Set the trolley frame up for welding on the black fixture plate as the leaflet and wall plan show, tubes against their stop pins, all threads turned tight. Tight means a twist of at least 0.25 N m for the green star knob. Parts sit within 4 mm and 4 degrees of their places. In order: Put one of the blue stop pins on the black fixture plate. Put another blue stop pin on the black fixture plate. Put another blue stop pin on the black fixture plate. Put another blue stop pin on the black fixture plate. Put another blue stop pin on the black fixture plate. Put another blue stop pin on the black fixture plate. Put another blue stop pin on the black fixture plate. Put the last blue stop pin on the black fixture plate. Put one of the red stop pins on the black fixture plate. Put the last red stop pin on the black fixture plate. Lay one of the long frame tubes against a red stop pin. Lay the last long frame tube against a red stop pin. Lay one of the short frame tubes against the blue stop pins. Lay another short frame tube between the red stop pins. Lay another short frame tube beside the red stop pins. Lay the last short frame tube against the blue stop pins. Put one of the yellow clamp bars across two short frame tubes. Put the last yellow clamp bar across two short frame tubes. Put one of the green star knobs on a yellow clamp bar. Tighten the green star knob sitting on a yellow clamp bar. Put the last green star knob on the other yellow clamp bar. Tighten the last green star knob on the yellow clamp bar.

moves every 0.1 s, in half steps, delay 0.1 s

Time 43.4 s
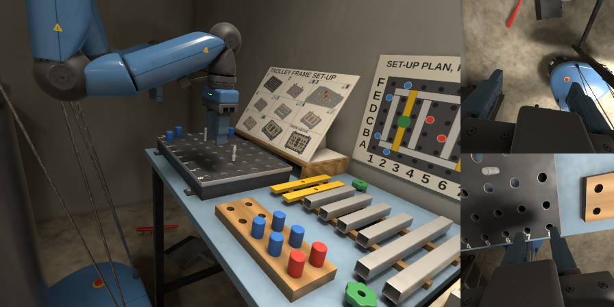C519 R498544399499600501551501414036e428507370 L413548562500600500555500417094e385502489

R576502400
R575506399
R576510398
R573522400
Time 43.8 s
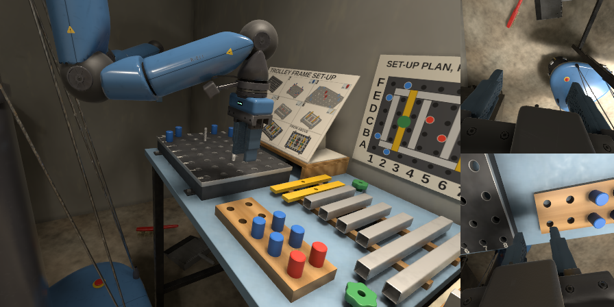C519 R515544378499600501551501414036e439507372 L413548562500600500555500417094e385502489

R569542408
R558556423
R535560453
R514550478
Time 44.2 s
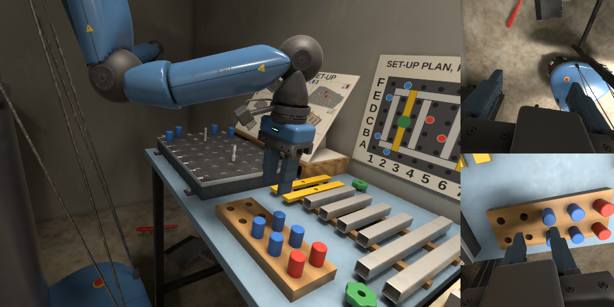C519 R530552358499600501551501414036e452505369 L414548562500600500555500417094e385502489

R504526492
hold
hold
hold
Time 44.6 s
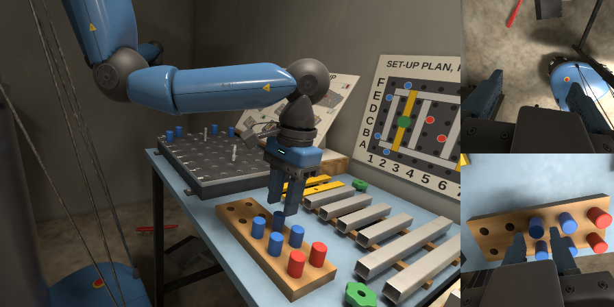C519 R532559355500600500551500414036e453505369 L413548562500600500555500417094e385502489

R500514500499502498500
R498528501
R498538501
R500544500
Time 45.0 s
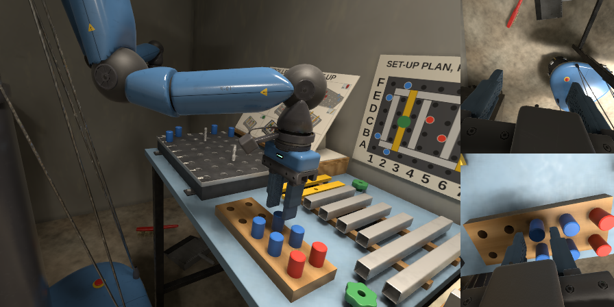C519 R531563355500600500551500414036e453505369 L414548562500600500555500417094e385502489

R500538500
R500526500
R500514500
hold
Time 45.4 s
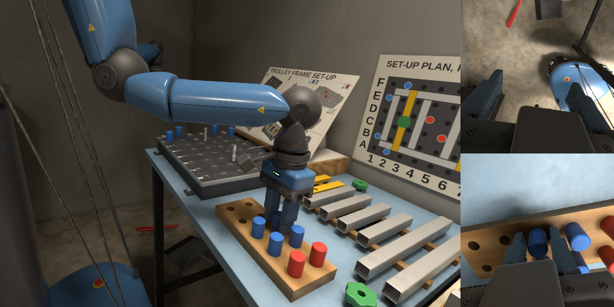C519 R532571356500600500551500414036e453505369 L413548562500600500555500417094e385502489

hold
hold
R500498500500500500477
hold
hold
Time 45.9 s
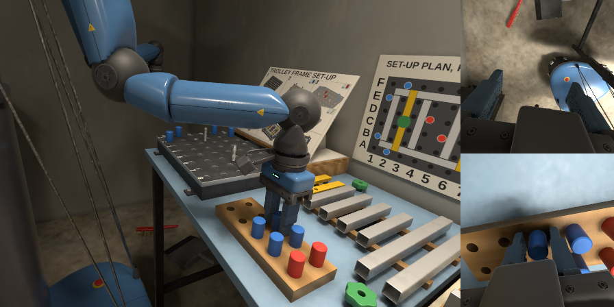C519 R532571356500600500551500414029e453505369 L413548562500600500555500417094e385502489

hold
hold
hold
R500486500
R500462500
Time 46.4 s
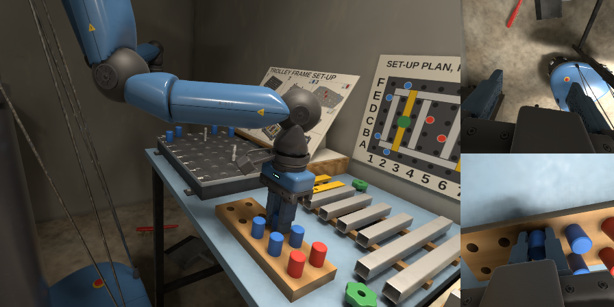C519 R532571356500600500551500414024e453505369 L413548562500600500555500417094e385502489

R501444514
R503434542
R506442572
R510466602
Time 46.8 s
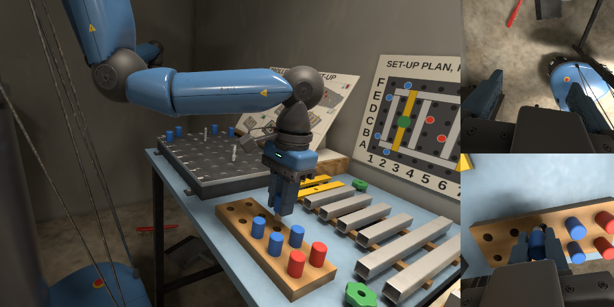C519 R532558362501600499551499414024e453505371 L413548562500600500555500417094e385502489

R513486617
R514496621
R512500622
R512500622
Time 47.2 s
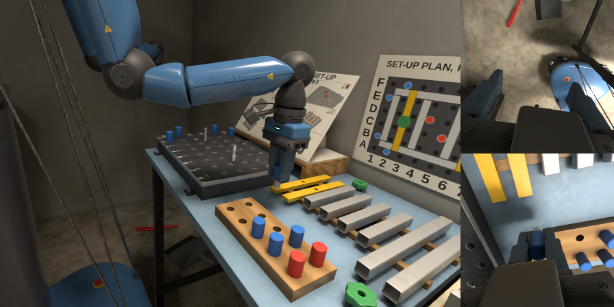C519 R535555388500600499551499414024e457504377 L414548562500600500555500417094e385502489

R512500622
R512500622
R512500622
R514498621
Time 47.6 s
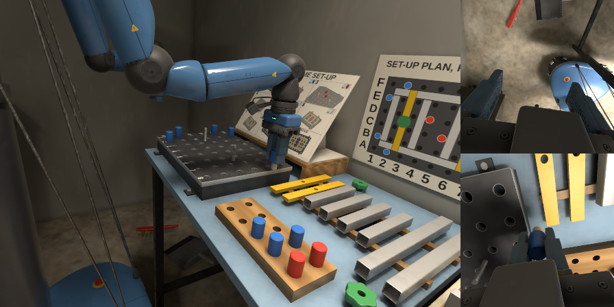C519 R537556411500600499551499414024e463502383 L414548562500600500555500417094e385502489

R511504603
R507514574
R505514544
R502506516
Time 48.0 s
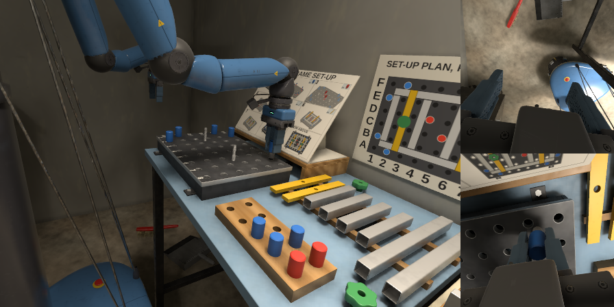C519 R539557434500600499551499414024e471497394 L414548563500600500555500417094e385502489

hold
hold
hold
hold
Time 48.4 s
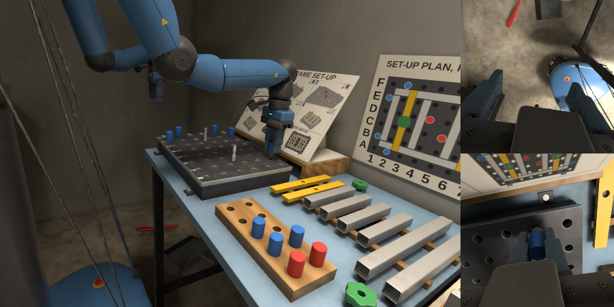C519 R540558436500600500551499414024e471496395 L413548562500600500555500417094e385502489

R501500502501498502500
R500504503
R500506500
R500508500
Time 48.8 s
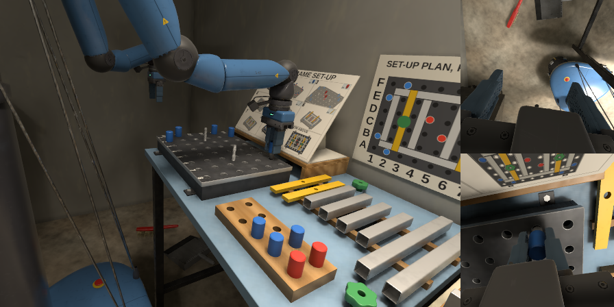C519 R540559436500600500551500414024e472496395 L414548562500600500555500417094e385502489

R500510500
R499514498
R500512500
R500510500
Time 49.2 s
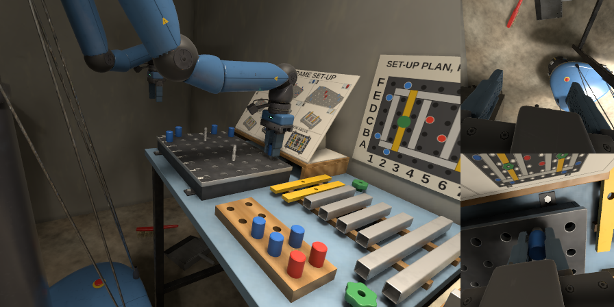C519 R540561436500600500551500414024e472496395 L413548562500600500555500417094e385502489

R500508500
R499508498
R499508498
hold
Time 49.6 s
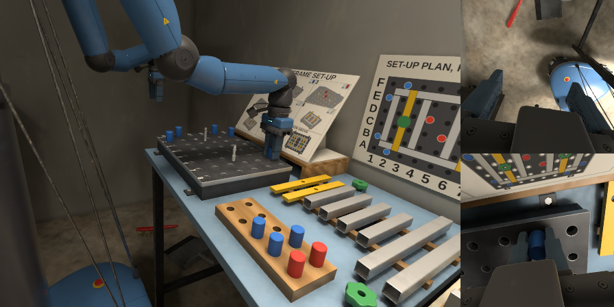C519 R540564436500600500551500414024e472496395 L414548562500600500555500417094e385502489

R500502500
hold
hold
R500500500
hold
hold
hold
R500498500
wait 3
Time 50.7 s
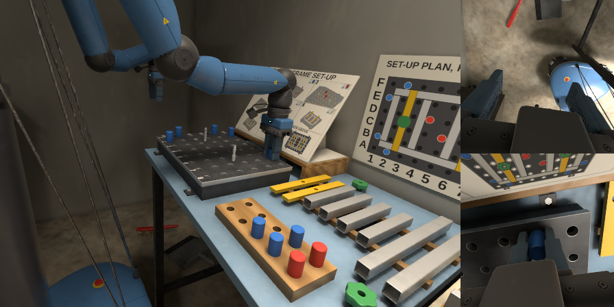C519 R540564436500600500551500414024e472496395 L414548562500600500555500417094e385502489

R500500500500500500512
hold
hold
hold
R500496500
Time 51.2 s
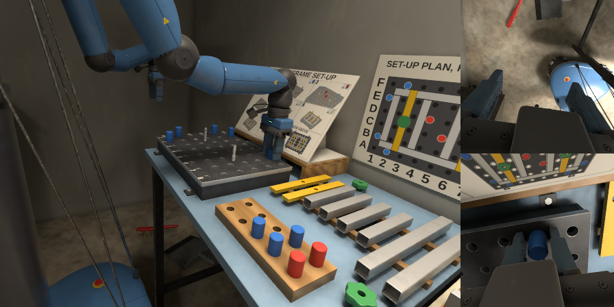C519 R540564436500600500551500414036e472496395 L413548562500600500555500417094e385502489

R500472500
R498446494
R488422474
R478418449
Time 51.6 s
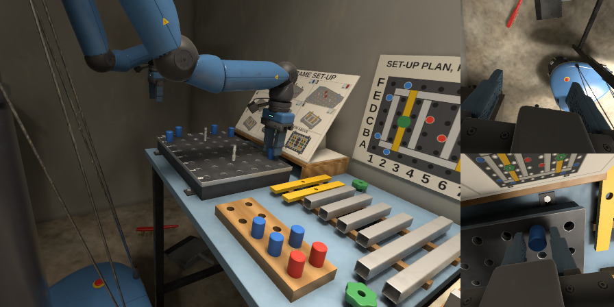C519 R540558436500600500551500414036e472496395 L414548562500600500555500417094e385502489

R466448419
R458482395
R459498382
R464502378
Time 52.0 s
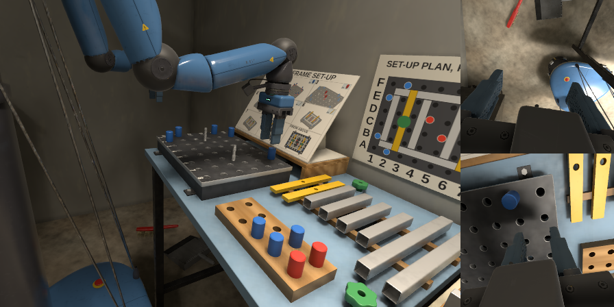C519 R533546420500600500551500414036e462502385 L413548562500600500555500417094e385502489

R466502379
R471502378
R475502377
R480502376
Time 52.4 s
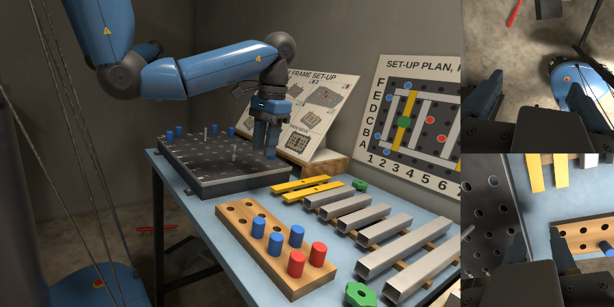C519 R525546393500600501551501414036e450506376 L413548562500600500555500417094e385502489

R483506374
R487512376
R493530381
R497546394
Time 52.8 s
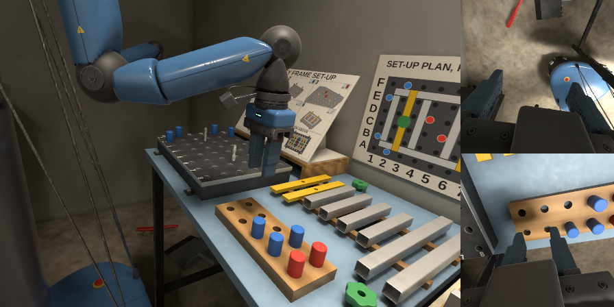C519 R521547366500600501551501414036e444507371 L413548562500600500555500417094e385502489

R497554428
R500550463
R501530487
R500510497
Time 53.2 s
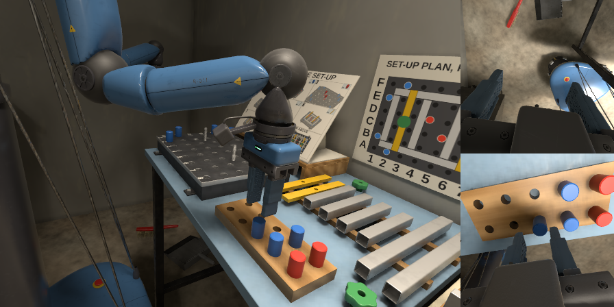C519 R521558350499600501551501414036e444507369 L413548562500600500555500417094e385502489

hold
hold
R499524498
R500548497499502498500
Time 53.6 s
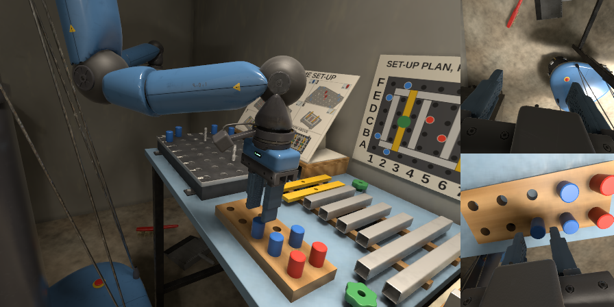C519 R521560349500600500551500414036e444507369 L413548562500600500555500417094e385502489

R499552498
R500544500
R500524500
R500506500
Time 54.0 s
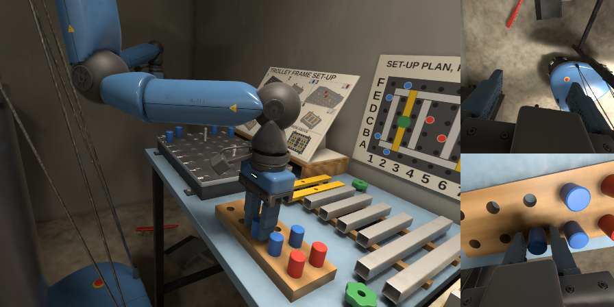C519 R521570349500600500551500414036e444507369 L413548562500600500555500417094e385502489

hold
hold
R500500500500500500477
R500500500
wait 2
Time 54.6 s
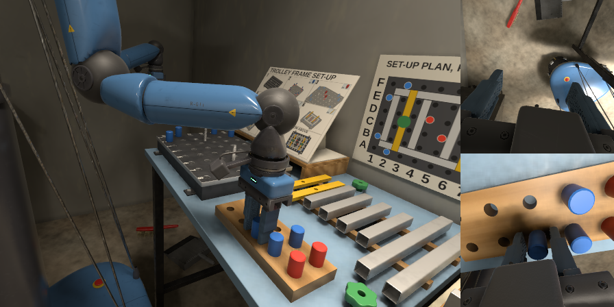C519 R521571349500600500551500414036e444507370 L413548562500600500555500417094e385502489

hold
hold
R500486500
R500462500
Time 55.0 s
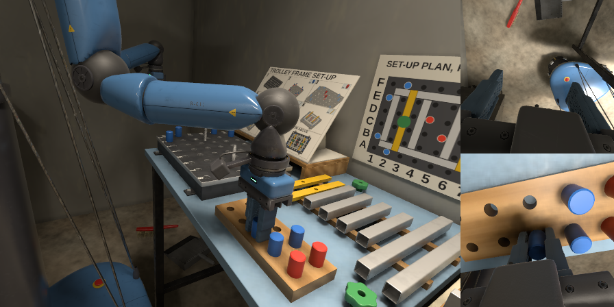C519 R521570349500600500551500414024e444507369 L413548562500600500555500417094e385502489

R503440510
R505430531
R511436556
R518454586
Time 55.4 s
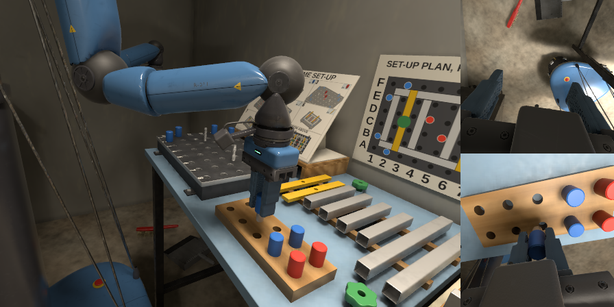C519 R522557354500600499551499414024e444507370 L413548562500600500555500417094e385502489

R521474604
R523488610
R524496611
R522500612
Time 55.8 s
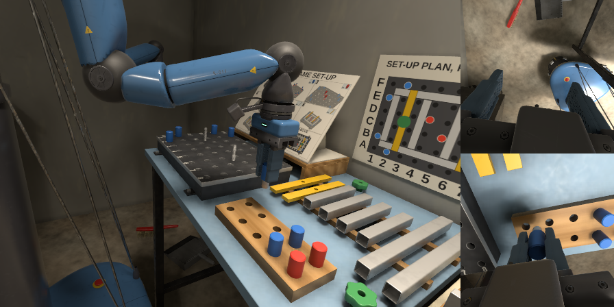C519 R527552380500600499551499414024e449506373 L414548562500600500555500417094e385502489

R522500612
R522500612
R522502612
R523504610
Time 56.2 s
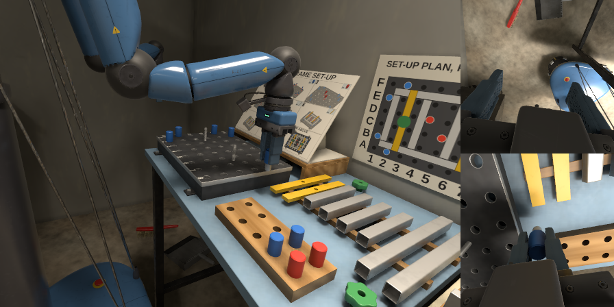C519 R532553405500600499551499414024e457504380 L413548562500600500555500417094e385502489

R519514590
R513526559
R507526530
hold
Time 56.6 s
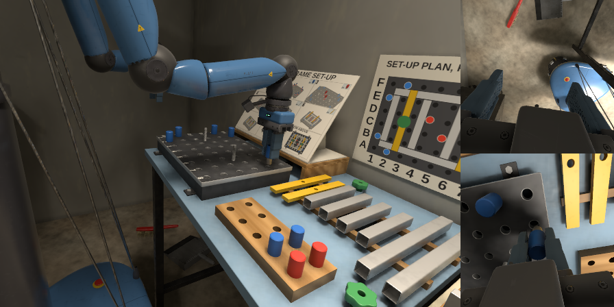C519 R535557419500600499551499414024e462502385 L414548563500600500555500417094e385502489

R500500500
hold
hold
R500502500500498500500
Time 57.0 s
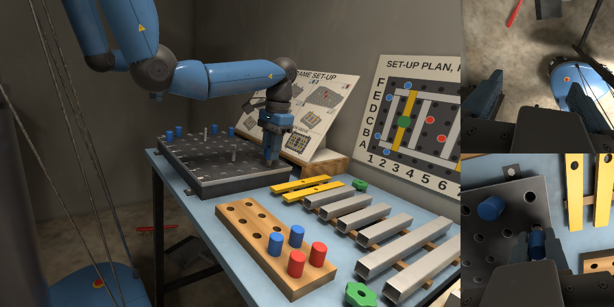C519 R535557419500600500551500414024e463502386 L413548562500600500555500417094e385502489

R500504500
R500504500
R499506498
R499508498
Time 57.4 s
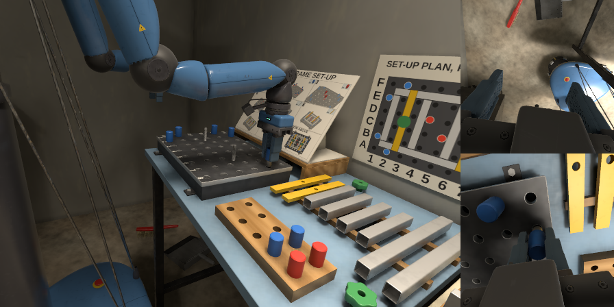C519 R535559419500600500551500414024e463502386 L414548562500600500555500417094e385502489

R498510501
R500512500
R500510500
R500508500
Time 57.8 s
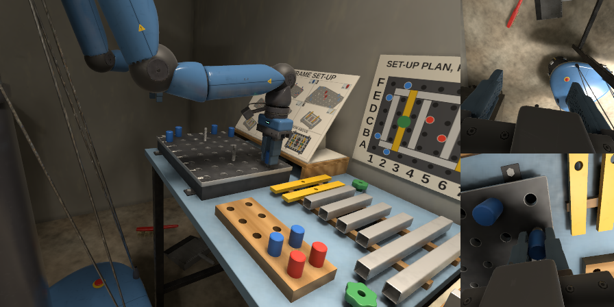C519 R535561419500600500551500414024e463502386 L413548562500600500555500417094e385502489

R499510498
R499510498
R499508498
R500504500
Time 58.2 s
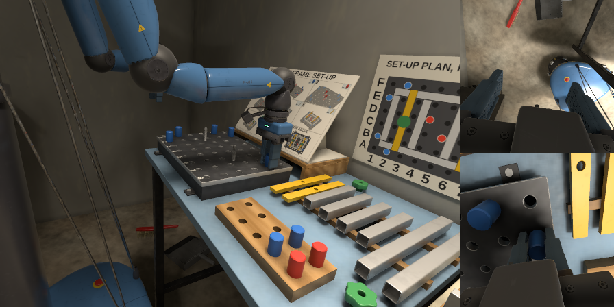C519 R535564419500600500551500414024e463502385 L413548562500600500555500417094e385502489

hold
hold
R500502500500500500512
R500500500
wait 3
